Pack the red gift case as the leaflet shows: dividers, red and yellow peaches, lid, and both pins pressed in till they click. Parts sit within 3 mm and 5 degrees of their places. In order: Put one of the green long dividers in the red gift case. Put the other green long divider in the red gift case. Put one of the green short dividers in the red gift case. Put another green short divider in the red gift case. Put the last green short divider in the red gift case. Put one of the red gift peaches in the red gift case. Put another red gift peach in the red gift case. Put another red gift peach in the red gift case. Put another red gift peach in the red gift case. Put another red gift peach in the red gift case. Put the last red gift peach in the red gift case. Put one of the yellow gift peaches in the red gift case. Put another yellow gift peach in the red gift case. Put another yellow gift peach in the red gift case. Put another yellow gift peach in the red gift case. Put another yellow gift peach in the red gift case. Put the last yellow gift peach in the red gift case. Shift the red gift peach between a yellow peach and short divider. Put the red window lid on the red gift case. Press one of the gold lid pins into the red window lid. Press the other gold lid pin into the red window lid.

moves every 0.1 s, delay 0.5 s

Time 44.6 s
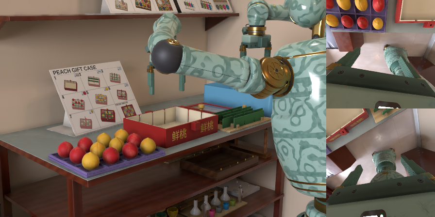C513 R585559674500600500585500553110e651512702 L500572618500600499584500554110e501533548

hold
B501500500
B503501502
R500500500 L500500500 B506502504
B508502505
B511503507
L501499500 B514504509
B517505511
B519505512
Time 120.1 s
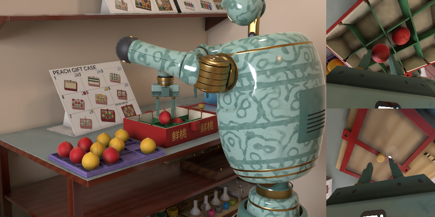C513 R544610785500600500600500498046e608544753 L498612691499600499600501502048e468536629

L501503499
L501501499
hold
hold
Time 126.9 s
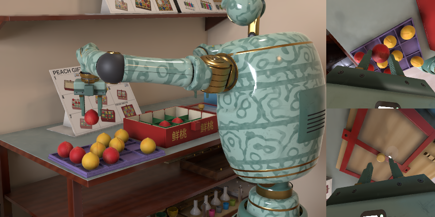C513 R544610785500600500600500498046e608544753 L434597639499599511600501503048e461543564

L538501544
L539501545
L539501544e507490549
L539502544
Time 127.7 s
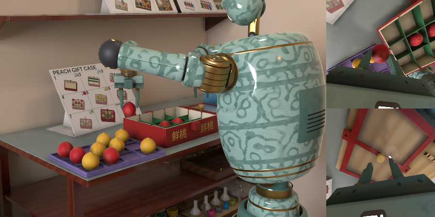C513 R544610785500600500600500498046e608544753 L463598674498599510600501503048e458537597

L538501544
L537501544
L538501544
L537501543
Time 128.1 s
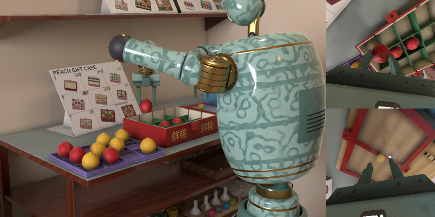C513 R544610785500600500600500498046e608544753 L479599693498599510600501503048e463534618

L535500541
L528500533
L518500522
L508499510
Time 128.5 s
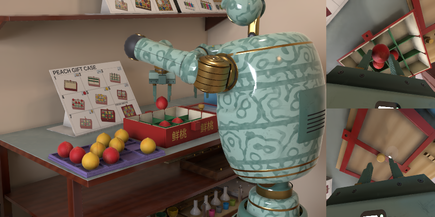C513 R544610785500600500600500498046e608544753 L494600712499599510600501503048e474535638

L502499503
hold
hold
hold
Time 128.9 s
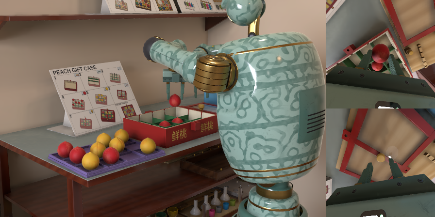C513 R544610785500600500600500498046e608544753 L509601729499599510600501503048e490538654

hold
L500506499
L500513499500500499500
L500519499
L500521499e500510502
L501524499e501511502
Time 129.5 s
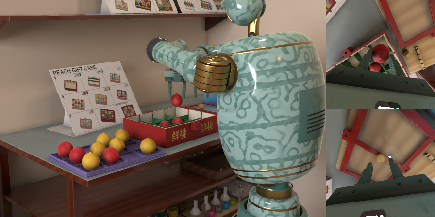C513 R544610785500600500600500498046e608544753 L511601731499599511600501503048e493539656

L500524500e501513502
L500524500e501514502
L500520500
L501515499
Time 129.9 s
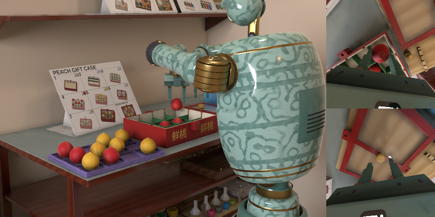C513 R544610785500600500600500498046e608544753 L510607731500599511600500503047e492542656

L500510499
L500506499
L500504499
hold
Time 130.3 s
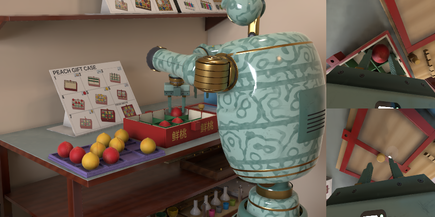C513 R544610785500600500600500498046e608544753 L511617731500599511600500503047e493547657

hold
L500499500
hold
hold
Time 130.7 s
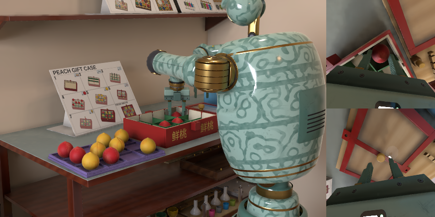C513 R544610785500600500600500498046e608544753 L511621731500599511600500503048e493551657

L501499499
L501499499500500500506
hold
hold
L500494501
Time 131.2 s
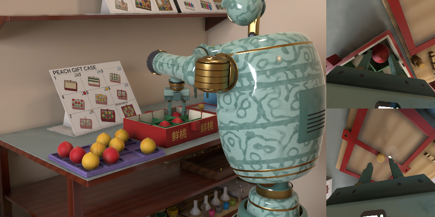C513 R544610785500600500600500498046e608544753 L510622731499599511600500503047e493551657

L500486502
L500473502
L500461500500500500514
L496457490
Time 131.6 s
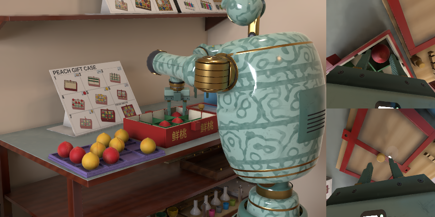C513 R544610785500600500600500498046e608544753 L511622731499599511600500503054e493551657

L491461477499500499500
L484475464498500498500
L479492454e463483464
L477502448498500498500
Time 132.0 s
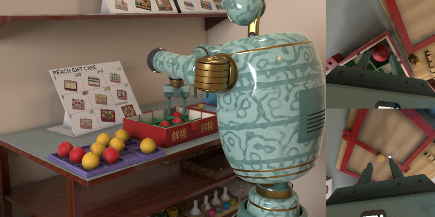C513 R544610785500600500600500498046e608544753 L511618732499599511600500503054e493548657

L476504445498500498500
L476503446497500498500
L476504446
L476504446497500499500
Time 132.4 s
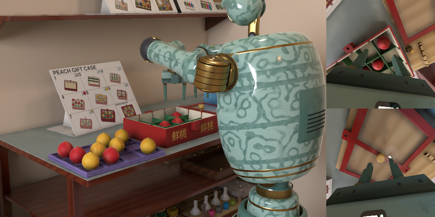C513 R544610785500600500600500498046e608544753 L508602726500599511600500503068e485538650

L476504445498500498500
L476503445498500498500
L477504446497500498500
L477504446
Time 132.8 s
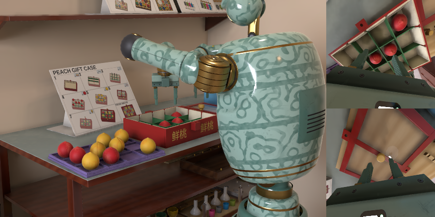C513 R544610785500600500600500498046e608544753 L497602703502600509600497503068e470534631

L477504447497500499500
L476504446498500499500
L476504446498501498500
L476504445498501498500
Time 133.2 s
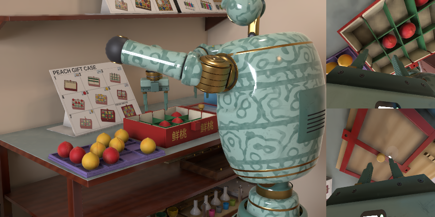C513 R544610785500600500600500498046e608544753 L489603683504600508600495503068e460535610

L477504447497500498500
L477504447
L476504447498500499500
L476504446498500499500
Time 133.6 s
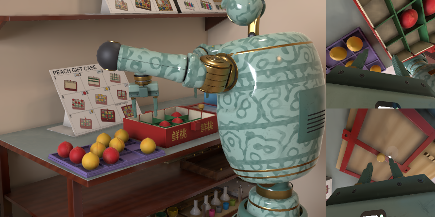C513 R544610785500600500600500498046e608544753 L480604662506600505600494503068e457538587

L477504447498500499500
L476504447497500499500
L477503448
L481503458498500499500
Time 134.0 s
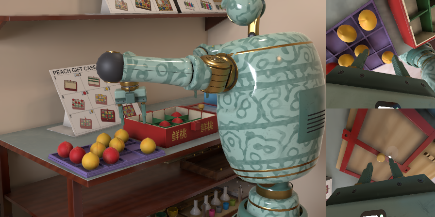C513 R544610785500600500600500498046e608544753 L469606637509600503600491502068e462544563

L487503469
L493502482
L497500492499500500500
hold
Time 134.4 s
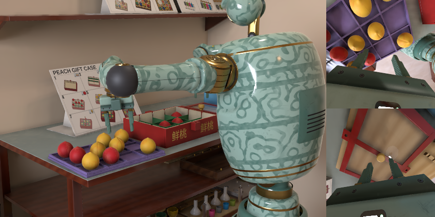C513 R544610785500600500600500498046e608544753 L459607615510599501599490502068e471550544

L500500500
hold
L500506500
L500515501
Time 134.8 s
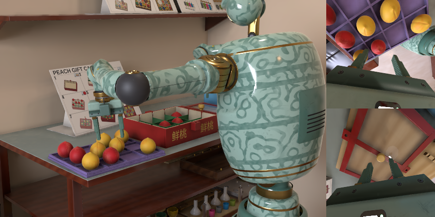C513 R544610785500600500600500498046e608544753 L453608602512599500599488503068e478553537

L500522501
L500525501
L500521500
L500516499
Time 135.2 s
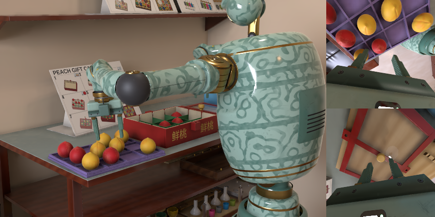C513 R544610785500600500600500498046e608544753 L453608601512599499599488502068e478553537

L501510499
L501505500
hold
L500500500
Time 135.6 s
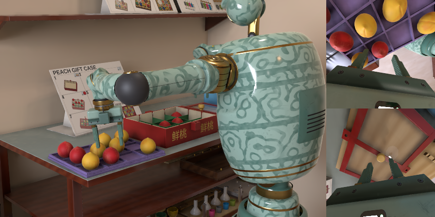C513 R544610785500600500600500498046e608544753 L453616602512599499599488502068e477553538

L500500500500500500478
hold
hold
hold
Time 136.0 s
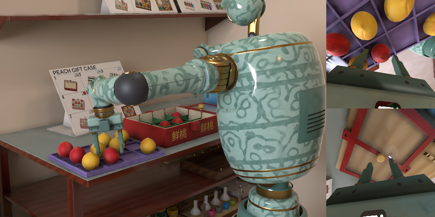C513 R544610785500600500600500498046e608544753 L453621602512599499599488502068e477554538

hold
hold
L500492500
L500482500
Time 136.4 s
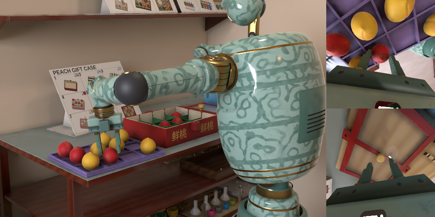C513 R544610785500600500600500498046e608544753 L453621602512599499599488502050e477553538

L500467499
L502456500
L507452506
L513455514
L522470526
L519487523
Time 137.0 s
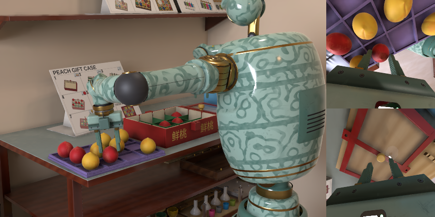C513 R544610785500600500600500498046e608544753 L453619602512599499599488502048e477553538

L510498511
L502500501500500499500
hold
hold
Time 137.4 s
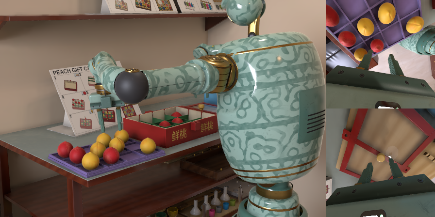C513 R544610785500600500600500498046e608544753 L454602603511599500599489502046e476552538

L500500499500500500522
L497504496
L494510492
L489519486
